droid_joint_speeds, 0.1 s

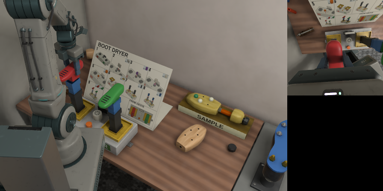R joints 13 1 17 132 -1 46 36, 386 22 296, 0 0 -100, -51 -86 0, 43. Torso joints 604. Base. Camera -573 -309 1059, 73 3 -68, 5 -100 1

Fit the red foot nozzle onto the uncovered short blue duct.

[-0.03, 0.09, 0.02, 0.02, -0.04, -0.11, 0.08, 0.65, 0.000, 0.000, 0.000, 0.00]
